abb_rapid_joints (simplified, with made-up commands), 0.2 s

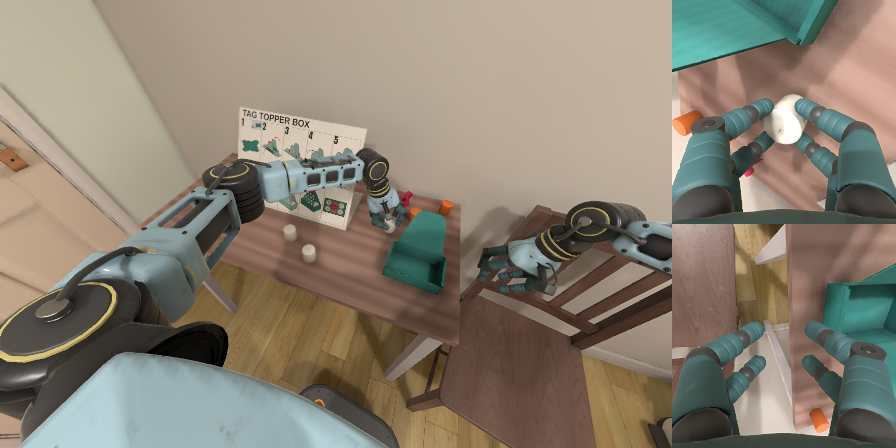R joints 104 41 -119 86 -64 63 121, 527 -172 91, -2 26 -97, -7 96 26, 36, tips 19 -26 131, 19 26 131, -19 26 131, -19 -26 131. L joints 77 29 -85 68 87 -62 -20, 618 105 59, 21 -32 -92, -50 78 -39, 17, tips 19 17 129, 19 -17 130, -19 -17 130, -19 17 130. Torso joints 670. Base. Head 27 48. Camera 125 36 568, 59 31 -75, 46 -89 0
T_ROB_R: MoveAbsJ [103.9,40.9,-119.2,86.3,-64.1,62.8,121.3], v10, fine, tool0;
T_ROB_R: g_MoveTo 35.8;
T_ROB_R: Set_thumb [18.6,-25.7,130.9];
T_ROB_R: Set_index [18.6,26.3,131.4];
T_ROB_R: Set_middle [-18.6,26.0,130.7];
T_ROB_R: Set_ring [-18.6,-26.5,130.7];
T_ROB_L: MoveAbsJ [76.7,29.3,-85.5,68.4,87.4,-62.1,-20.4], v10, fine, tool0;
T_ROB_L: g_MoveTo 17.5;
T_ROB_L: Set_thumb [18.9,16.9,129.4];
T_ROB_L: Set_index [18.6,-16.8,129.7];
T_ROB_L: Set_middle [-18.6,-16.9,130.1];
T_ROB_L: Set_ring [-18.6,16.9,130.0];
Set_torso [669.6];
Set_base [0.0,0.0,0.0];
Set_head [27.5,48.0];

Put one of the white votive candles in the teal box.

T_ROB_R: MoveAbsJ [104.0,40.8,-119.2,86.3,-64.2,62.7,121.4], v10, fine, tool0;
T_ROB_R: g_MoveTo 35.3;
T_ROB_R: Set_thumb [18.6,-25.6,130.9];
T_ROB_R: Set_index [18.6,26.1,131.3];
T_ROB_R: Set_middle [-18.6,26.1,130.6];
T_ROB_R: Set_ring [-18.6,-26.9,130.5];
T_ROB_L: MoveAbsJ [79.2,35.1,-82.3,72.6,91.3,-68.2,-27.8], v200, fine, tool0;
T_ROB_L: g_MoveTo 2.9;
T_ROB_L: Set_thumb [18.6,12.9,128.0];
T_ROB_L: Set_index [18.6,-8.4,126.7];
T_ROB_L: Set_middle [-18.6,-7.7,127.0];
T_ROB_L: Set_ring [-18.6,7.3,126.2];
